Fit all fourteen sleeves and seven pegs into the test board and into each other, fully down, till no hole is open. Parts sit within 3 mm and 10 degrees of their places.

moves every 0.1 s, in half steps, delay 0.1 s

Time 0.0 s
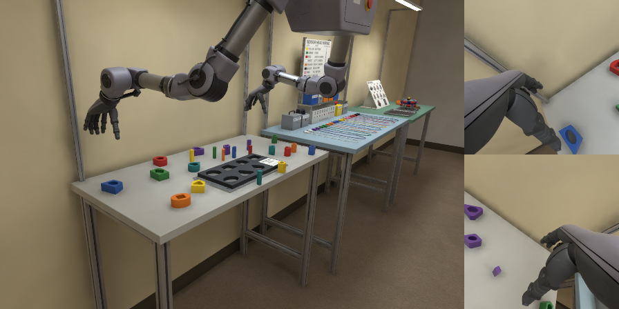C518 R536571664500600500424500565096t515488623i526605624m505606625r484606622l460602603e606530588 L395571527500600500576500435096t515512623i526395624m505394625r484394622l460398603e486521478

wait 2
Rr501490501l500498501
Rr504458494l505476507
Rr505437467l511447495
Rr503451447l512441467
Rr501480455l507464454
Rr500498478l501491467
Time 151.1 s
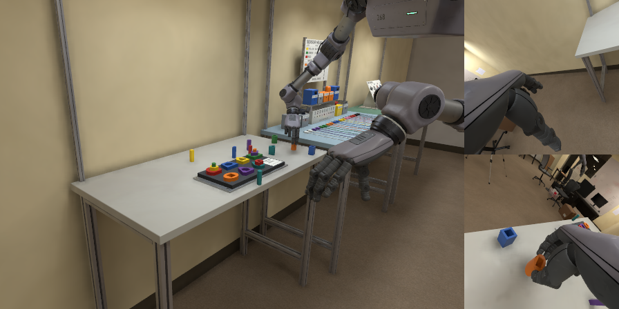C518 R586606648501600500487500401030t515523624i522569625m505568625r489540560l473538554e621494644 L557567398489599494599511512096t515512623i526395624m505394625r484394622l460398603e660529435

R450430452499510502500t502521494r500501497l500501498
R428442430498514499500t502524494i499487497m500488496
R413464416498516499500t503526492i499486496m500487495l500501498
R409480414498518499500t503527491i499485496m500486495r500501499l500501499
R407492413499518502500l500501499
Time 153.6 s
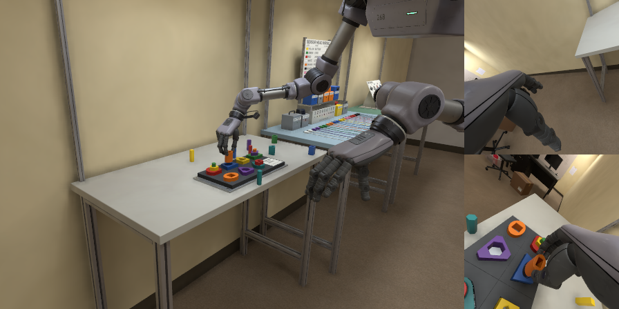C518 R502599570500600500436500423030t515524624i522569625m505568625r488543556l472540551e593527592 L557567398489599493599511512096t515512623i526395624m505394625r484394622l460398603e660529435

hold
R497502501498500499500
R497506501497498496500
R497508501
R499510502
R502512501
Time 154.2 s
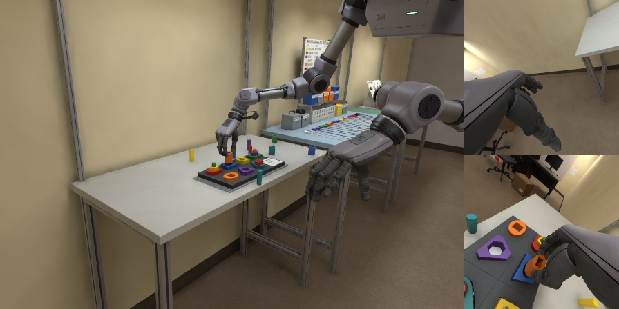C518 R502600570501600499436500423030t515524624i522569625m505568625r488543556l472540551e591526592 L557567398489599493599511512096t515512623i526395624m505394625r484394622l460398603e660529435

R500512500
R498510499
R500510500
R500510500
R500512500
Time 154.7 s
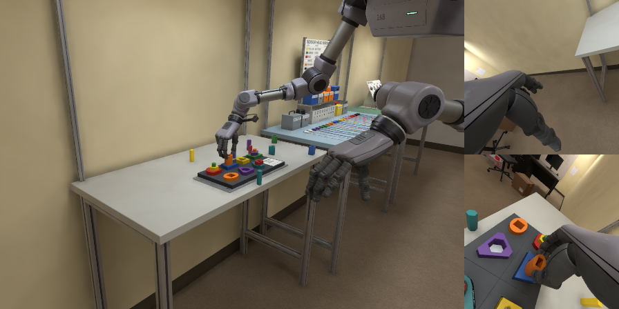C518 R502603570502600499436500423030t515524624i522569625m505568625r488543556l472540551e590526591 L557567398489599493599511512096t515512623i526395624m505394625r484394622l460398603e660529435

R500512500
R500510500
R500510500
R500510500
R500512500
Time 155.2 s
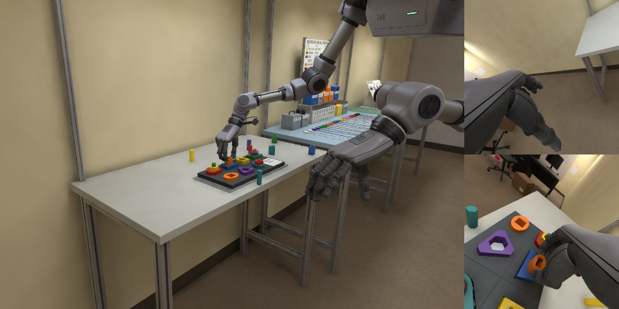C518 R502606570502600499436500423030t515524624i522569625m505568625r488543556l472540551e589526590 L557567398489599493599511512096t515512623i526395624m505394625r484394622l460398603e660529435

R499512502
R500510500
R500510500
R500510500
hold
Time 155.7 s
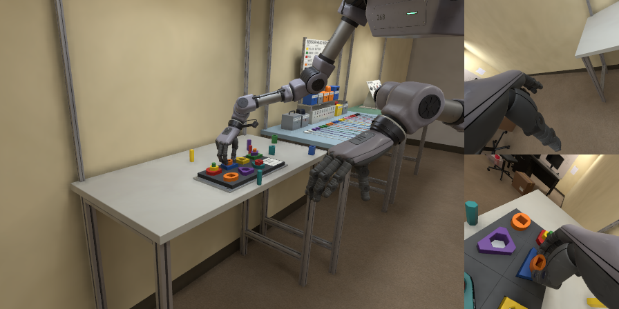C518 R502609570501600499436500423030t515524624i522569625m505568625r488543556l472540551e587526588 L557567398489599493599511512096t515512623i526395624m505394625r484394622l460398603e660529435

Rt503524493i499486496m500488496
Rt503526493i499485496
Rt503527492m500487495
Rt501514497i499492498m500493498
R500500500t500500499i500501500m500499500
R500498500t500499500m500501500
Ri500501500
Ri500501500m500501500
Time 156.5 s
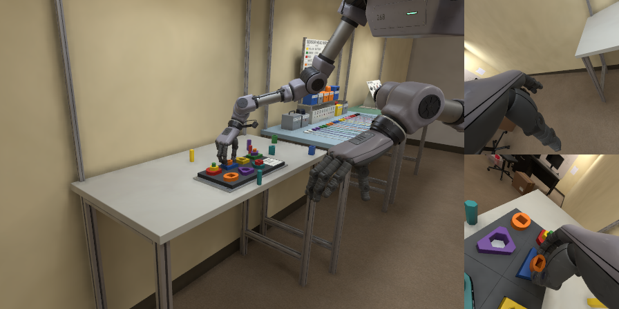C518 R502609570501600499436500423034t515521624i523570625m505569626r488543556l472540551e587526588 L557567398489599493599511512096t515512623i526395624m505394625r484394622l460398603e660529435

Rt500500499i500501500m500501500
Rt500496500i500505500m500505500
Rt500493500i501508500m500509499r500498505l500499504
R500492500t500495501i501505500m500507500r500497506
R500478500t500499500m500503500r500498507l500499504
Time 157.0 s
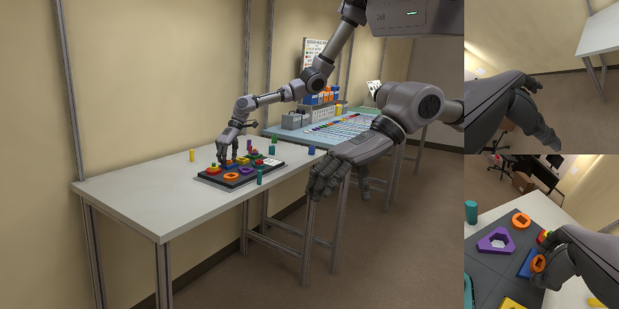C518 R502609570501600499436500423046t515516624i523577626m505576625r488541559l472539553e587526588 L557567398489599493599511512096t515512623i526395624m505394625r484394622l460398603e660529435

R506462514500506500500t500501500r500499505l500499504
R520454537500518500500r500500504l500499504
R536460567498530499500l500499503
R552480593498544499500
R560494608500552500500l500500501
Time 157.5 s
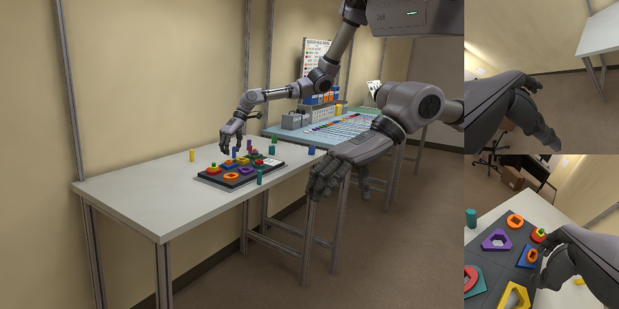C518 R506599579502600499425500433047t515516624i523578626m505578625r489540566l473538559e597527598 L557566398489599494599511512096t515512623i526395624m505394625r484394622l460398603e660529435

R564500613500554500500
R561500614500556500500
R560500616500556500500
R563502615500556500500
R564502617500556500500
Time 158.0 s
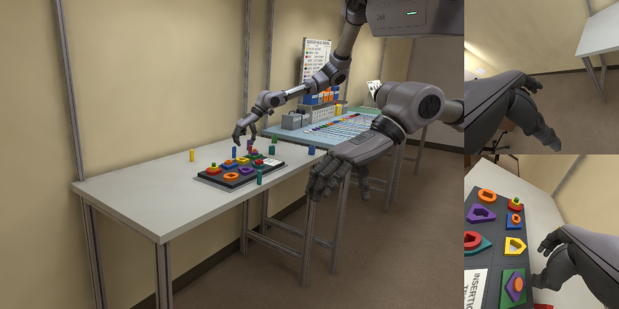C518 R522599608501600498403501476047t515516624i523578626m505578625r489540566l473538559e618520618 L557566398489599494599511512096t515512623i526395624m505394625r484394622l460398603e660529435

R562502617500554500500
R560502616503554499500
R562502617503556499500
R561502614502556501500
R561502614500556500500
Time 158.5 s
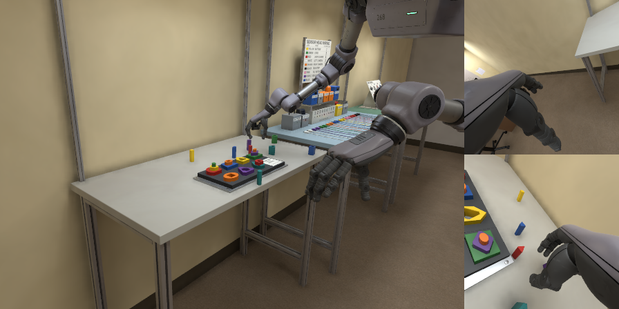C518 R538599637501600498403501524047t515516624i523578626m505578625r489540566l473538559e630508632 L557567398489599494599511512096t515512623i526395624m505394625r484394622l460398603e660529435

R561502614500556500500
R560500616502556501500
R561500614503556499500
R562500617501556498500
R560500616500556500500
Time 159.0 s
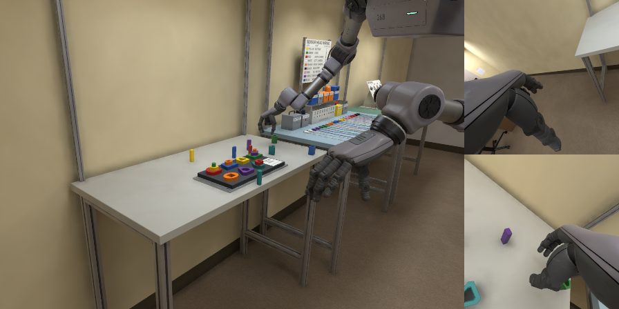C518 R554599667500600499426501567047t515516624i523578626m505578625r489540566l473538559e633498640 L557567398489599494599511512096t515512623i526395624m505394625r484394622l460398603e660529435

R556502607502552501500
R549506590503546499500
R535514565503532499500
R521524538503520499500
R509524513
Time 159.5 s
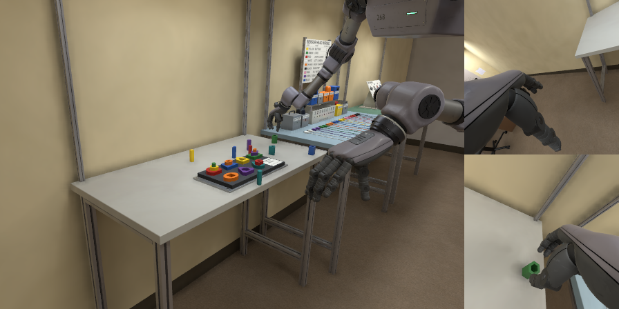C518 R566601690500600499456500590047t515516624i523578626m505578625r489540566l473538559e631497641 L557567398489599493599511512096t515512623i526395624m505394625r484394622l460398603e660529435

R501514503500502500500
hold
hold
hold
R500504500
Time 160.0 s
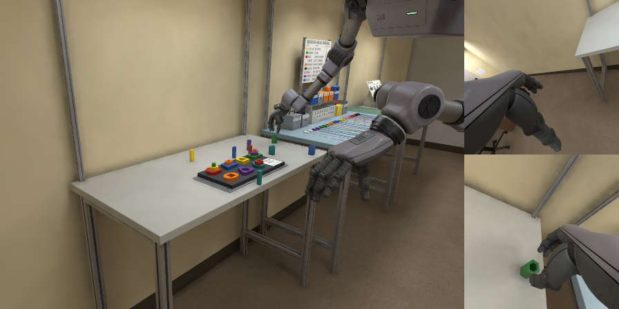C518 R566603691500600499458500591047t515516624i523578626m505578625r489540566l473538559e630501638 L557567398489599493599511512096t515512623i526395624m505394625r484394622l460398603e660529435

R500510500
R500518500501502498500
R500524500
R501526498
R501524498
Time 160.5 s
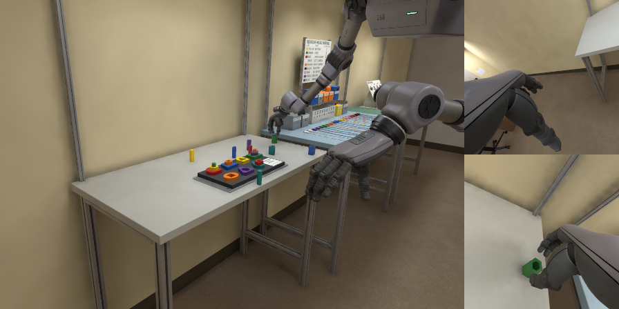C518 R566607691501600500459500591047t515516624i523578626m505578625r489540566l473538559e628504636 L557567398489599493599511512096t515512623i526395624m505394625r484394622l460398603e660529435

R501518498
R500512500
hold
hold
hold
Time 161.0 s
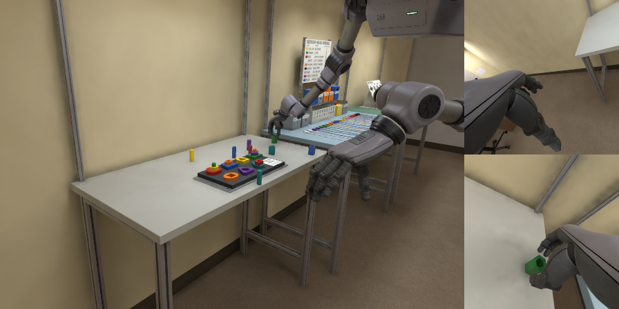C518 R566611690501600500459500591047t515516624i523578626m505578625r489540566l473538559e626509632 L557567398489599493599511512096t515512623i526395624m505394625r484394622l460398603e660529435

R500502500
Rt500501500i500498500m500498500
R500500500t500505500i500495500m500495500
Ri500495500m500495500
Rt500504500i499495500m500495500
Rt500504500i499495500m500495500
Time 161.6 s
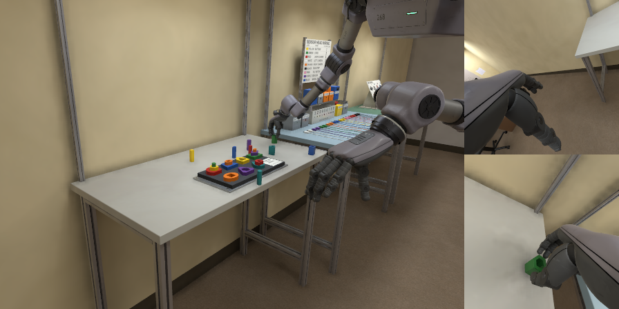C518 R566611691501600500459500591038t515520624i523573626m505573625r489540566l473538559e626509632 L557567398489599493599511512096t515512623i526395624m505394625r484394622l460398603e660529435

Ri499494500m500495500
Rt500504500i499494500m500495500
Rt500504500i499494500m500495500
Rt500499500i500499500m500498500
Rt501510498i500494498m500496498r500500499l500500499
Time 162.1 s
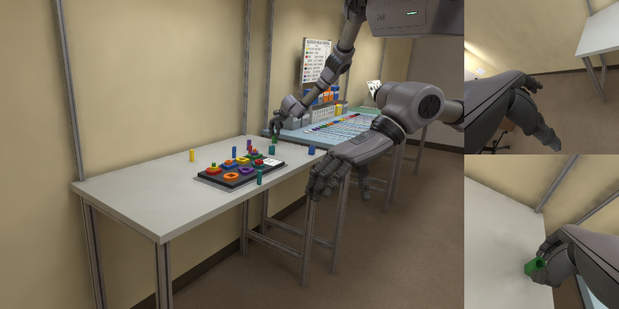C518 R566611691501600500459500591028t515523625i522566626m505566626r489540566l473538559e626509632 L557567398489599493599511512096t515512623i526395624m505394625r484394622l460398603e660529435

Rt502522494i499490496m500492496r500500497l500500497
Rt503530490i499486495m500488494
R500498500m500488495r500500497l500500498
R500484500i499485496r500500497l500500498
R499464497l500500498
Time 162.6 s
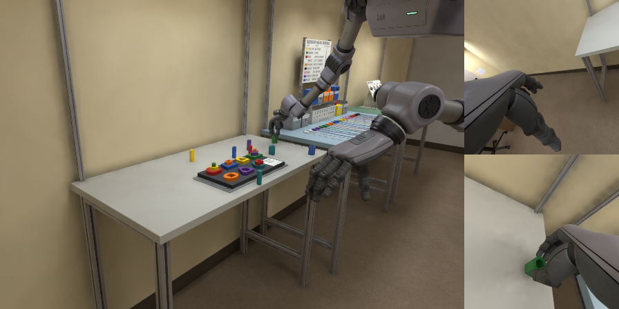C518 R566611690501600500459500591025t515525624i522565625m505565625r489540562l473538556e626509632 L557567398489599493599511512096t515512623i526395624m505394625r484394622l460398603e660529435

R493442487500496500500m500487495r500500497l500500498
R486428466500488500500
R476430432500478500500i499485495r500501497l500501498
R468442403500470500500
R461466386498466499500
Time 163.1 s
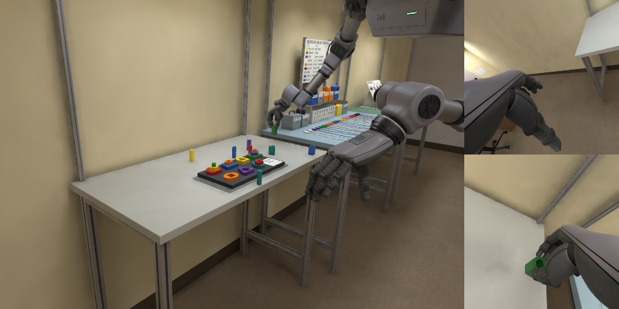C518 R563595681500600501450499586025t515525624i522566626m505566625r488541558l473538553e632492644 L557567398489599494599511512096t515512623i526395624m505394625r484394622l460398603e660529435

R458482380498462499500r500501499l500501498
R456494375497460501500
R458498376497460501500
R458500376497462501500
R457500377500462500500
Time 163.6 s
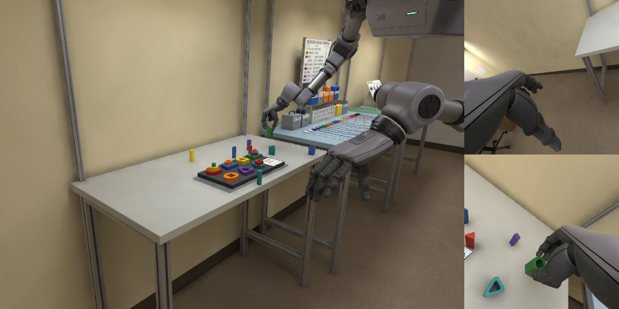C518 R552592650500600500424500565025t515525624i522566626m505566625r488542556l472540551e635492643 L557567398489599493599511512096t515512623i526395624m505394625r484394622l460398603e660529435

R457500377500462500500
R457498377500462500500
R458498380500462500500
R457500377497460501500
R458500378497462501500
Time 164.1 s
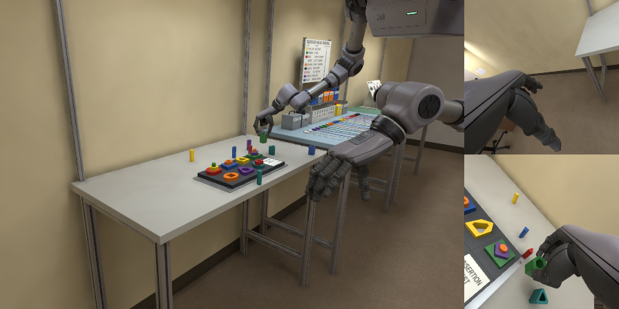C518 R541592619500600501407500537025t515525624i522566626m505566625r488542556l472540551e638510628 L557567398489599493599511512096t515512623i526395624m505394625r484394622l460398603e660529435

R458500378500462500500
R458500378500462500500
R457500377500460500500
R458498380500462500500
R459500381500462500500
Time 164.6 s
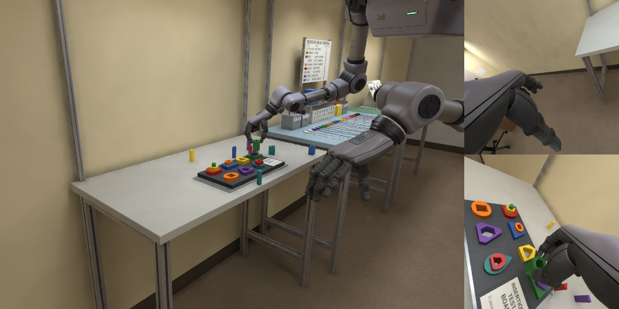C518 R531592588500600501400500503025t515525624i522566626m505566625r488542556l472540551e634526604 L557567398489599493599511512096t515512623i526395624m505394625r484394622l460398603e660529435

R458500378498462499500
R460502384498464499500
R464512399500468500500
R473526421500474500500
R485534454499484502500
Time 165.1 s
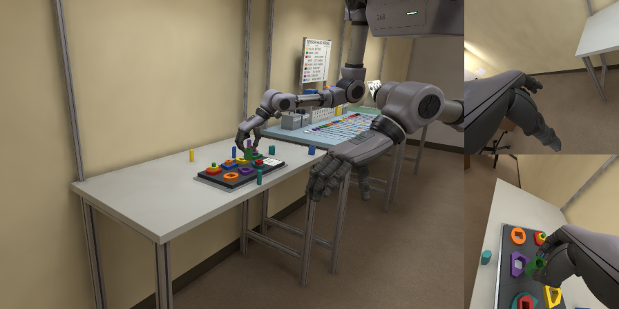C518 R521594559500600501404500472025t515525624i522566626m505566625r488542556l472540551e624534580 L557566398489599493599511512096t515512623i526395624m505394625r484394622l460398603e660529435

R494532481
R499520497
R500506500500500500500
hold
hold
hold
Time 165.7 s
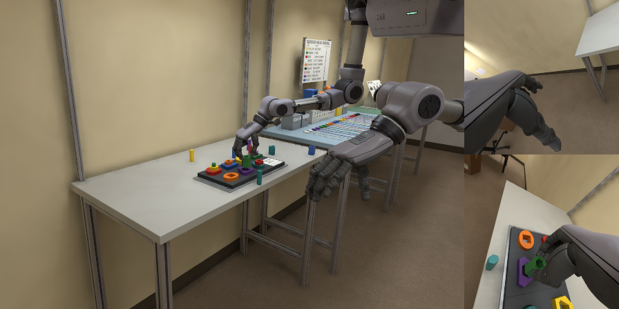C518 R519599554500600500405500468025t515525624i522566626m505566625r488542556l472540551e620534574 L557567398489599493599511512096t515512623i526395624m505394625r484394622l460398603e660529435

hold
R499502502498500499500
R497506501496498500500
R497508501496496500500
R500510500
R501512498
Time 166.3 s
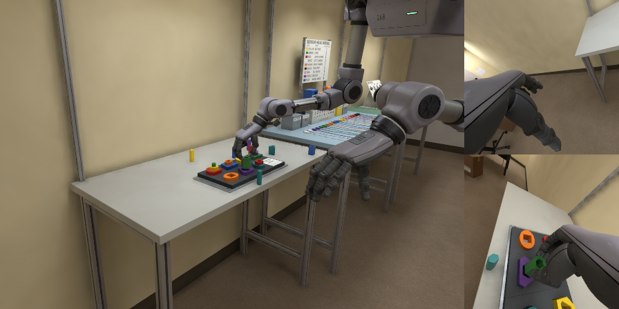C518 R519600555500600498406499466025t515525624i522566626m505566625r488542556l472540551e619534576 L557567398489599493599511512096t515512623i526395624m505394625r484394622l460398603e660529435

R501512498
R500512500
R500512500
R500510500
R500510500
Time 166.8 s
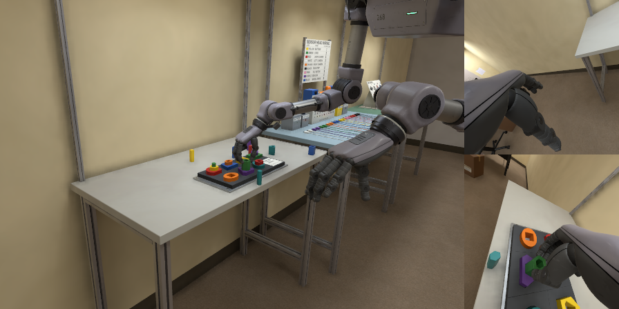C518 R519603554500600498406499466025t515525624i522566626m505566625r488542556l472540551e619534575 L557567398489599493599511512096t515512623i526395624m505394625r484394622l460398603e660529435

R500512500
R500512500
R500510500
R500510500
R500512500
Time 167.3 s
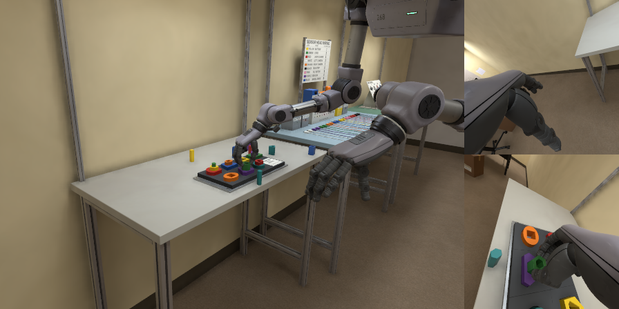C518 R519606555500600498406499466025t515525624i522566626m505566625r488542556l472540551e618534575 L557567398489599493599511512096t515512623i526395624m505394625r484394622l460398603e660529435

R500512500
R500512500
R500510500
R500508500
R500504500
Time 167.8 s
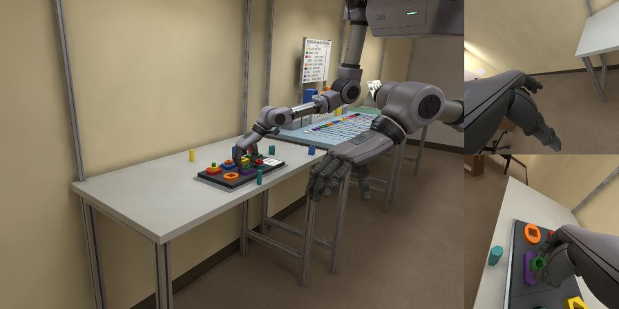C518 R519609554500600498406499466025t515525624i522566626m505566625r488542556l472540551e617534574 L557567398489599493599511512096t515512623i526395624m505394625r484394622l460398603e660529435

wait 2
R500500500t501514497i499492498m500494498
R500498500t501500500i500499500m500499500
Rt500499500i500501500m500501500
hold
Rt500501500i500501500m500501500
Rt500500499i500501500m500501500
